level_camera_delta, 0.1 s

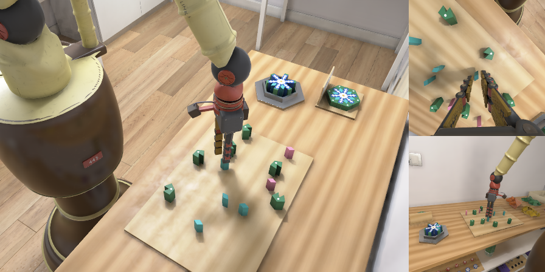R 57 696 581, 0 100 0, -21 0 98, 22. Camera 773, 0 74 68, 100 -1 0

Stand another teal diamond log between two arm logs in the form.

R499504499500501499500
